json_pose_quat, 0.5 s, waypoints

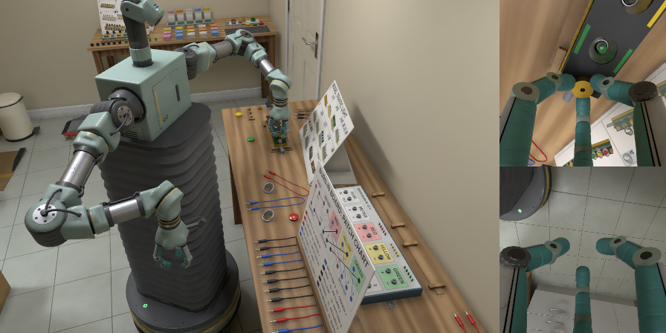R 303 -383 108, -2 -2 -100, 29 -96 1, 35, tips 0 -25 147, 22 13 147, -22 13 147. L 348 447 72, -1 -1 -100, 5 100 -1, 20, tips 0 18 146, 16 -9 146, -15 -8 147. Base. Camera 838 -1031 1016, -33 74 -58, 93 37 -4
{"right": {"position": [0.303, -0.383, 0.108], "rotation": [0.009, 0.989, 0.145, -0.010], "gripper": 0.035, "thumb": [0.000, -0.025, 0.147], "index": [0.022, 0.013, 0.147], "middle": [-0.022, 0.013, 0.147]}, "left": {"position": [0.348, 0.447, 0.072], "rotation": [0.003, -0.025, -1.000, 0.003], "gripper": 0.020, "thumb": [0.000, 0.018, 0.146], "index": [0.016, -0.009, 0.146], "middle": [-0.015, -0.008, 0.147]}, "base": [0.000, 0.000, 0.000]}

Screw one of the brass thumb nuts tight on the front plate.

{"right": {"position": [0.302, -0.383, 0.108]}, "left": {"position": [0.348, 0.447, 0.073], "rotation": [0.001, -0.661, -0.750, 0.002], "gripper": 0.005, "thumb": [0.000, 0.011, 0.143], "index": [0.007, -0.002, 0.141], "middle": [-0.003, -0.003, 0.141]}}
